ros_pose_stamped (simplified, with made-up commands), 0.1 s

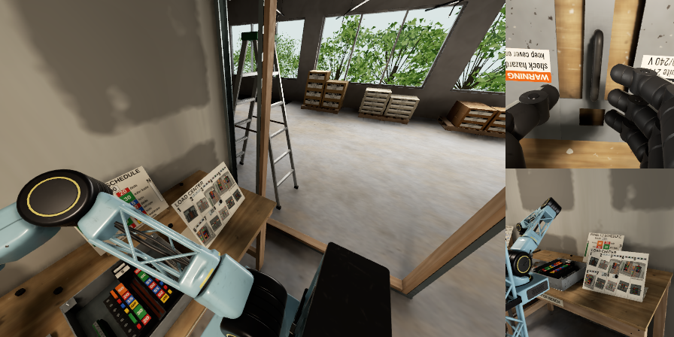R 505 544 125, -1 -1 -100, -1 100 -1, 56, tips 0 -48 176, 30 31 178, 0 31 178, -30 31 178. Base. Camera -12 130 835, 44 -70 -56, -84 -54 0
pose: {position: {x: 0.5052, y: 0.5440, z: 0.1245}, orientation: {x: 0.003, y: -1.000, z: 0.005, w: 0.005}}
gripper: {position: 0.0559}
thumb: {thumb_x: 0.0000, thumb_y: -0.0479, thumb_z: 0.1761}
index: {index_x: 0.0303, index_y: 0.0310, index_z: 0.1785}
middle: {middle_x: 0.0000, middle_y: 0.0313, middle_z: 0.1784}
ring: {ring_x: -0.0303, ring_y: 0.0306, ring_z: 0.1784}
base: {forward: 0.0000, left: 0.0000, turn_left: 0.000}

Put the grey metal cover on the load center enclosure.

pose: {position: {x: 0.5068, y: 0.5518, z: 0.1216}, orientation: {x: 0.003, y: -1.000, z: -0.001, w: 0.001}}
gripper: {position: 0.0401}
thumb: {thumb_x: 0.0000, thumb_y: -0.0358, thumb_z: 0.1761}
index: {index_x: 0.0303, index_y: 0.0251, index_z: 0.1785}
middle: {middle_x: 0.0000, middle_y: 0.0253, middle_z: 0.1784}
ring: {ring_x: -0.0303, ring_y: 0.0257, ring_z: 0.1784}
